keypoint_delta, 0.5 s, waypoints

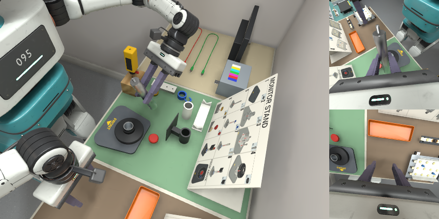R -190 592 143, 0 100 0, -40 0 -91, 62. L -49 539 427, -48 76 -45, -69 0 73, 29. Base. Camera 770, 3 82 57, 100 -4 0

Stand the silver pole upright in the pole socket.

R501500500498500500497500501 L457566491469439464426439503 B500500500
